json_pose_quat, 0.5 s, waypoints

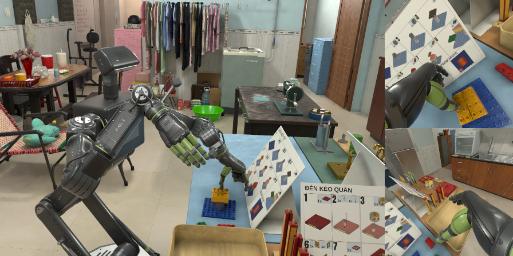R 528 -295 352, 50 41 -76, 64 -77 0, 96, tips 15 -12 123, 21 106 124, 4 106 125, -13 107 122, -28 104 102. L 575 -8 93, 0 -1 -100, -97 -25 0, 54, tips 15 0 124, 15 -94 125, 6 -43 74, -10 -40 66, -21 -39 59. Base. Camera 850 -1145 739, -35 88 -33, 92 38 3
{"right": {"position": [0.528, -0.295, 0.352], "rotation": [0.116, -0.882, -0.322, -0.324], "gripper": 0.096, "thumb": [0.015, -0.012, 0.123], "index": [0.021, 0.106, 0.124], "middle": [0.004, 0.106, 0.125], "ring": [-0.013, 0.107, 0.122], "little": [-0.028, 0.104, 0.102]}, "left": {"position": [0.575, -0.008, 0.093], "rotation": [0.002, 0.792, -0.611, 0.002], "gripper": 0.054, "thumb": [0.015, 0.000, 0.124], "index": [0.015, -0.094, 0.125], "middle": [0.006, -0.043, 0.074], "ring": [-0.010, -0.040, 0.066], "little": [-0.021, -0.039, 0.059]}, "base": [0.000, 0.000, 0.000]}

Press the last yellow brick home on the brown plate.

{"left": {"position": [0.576, -0.009, 0.083], "middle": [0.006, -0.043, 0.075]}}
